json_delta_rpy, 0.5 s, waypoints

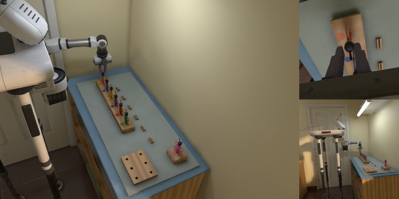R 592 300 141, 0 0 -100, 100 -2 0, 20. Base. Camera 155 -1020 1117, 40 64 -66, 88 -46 9

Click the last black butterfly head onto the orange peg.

{"arm": {"position": {"x": -6.0, "y": -5.7, "z": 40.3}, "grip": 0.37}}
